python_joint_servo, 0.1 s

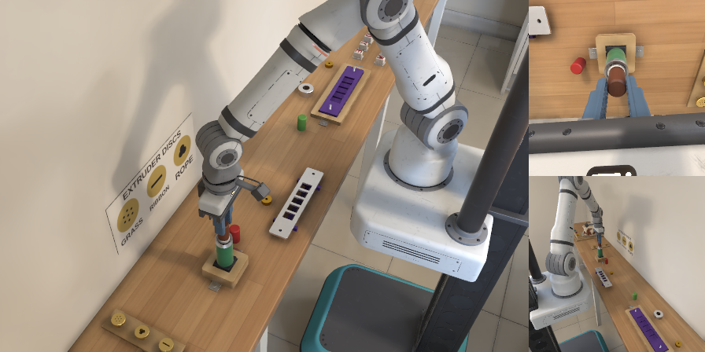R joints -48 27 108 0 45 48, 396 375 169, 0 1 -100, 0 100 1, 22. Torso joints 573. Base. Camera 47 1035 1102, 25 -64 -73, -92 -38 2
arm.servo_j([-0.837, 0.463, 1.884, 0.007, 0.789, 0.836])
arm.gripper.move(0.022)
torso.move(0.573)
base.move(0.000, 0.000, 0.000)

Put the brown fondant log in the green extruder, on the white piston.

arm.servo_j([-0.838, 0.480, 1.891, 0.007, 0.767, 0.836])
arm.gripper.move(0.020)
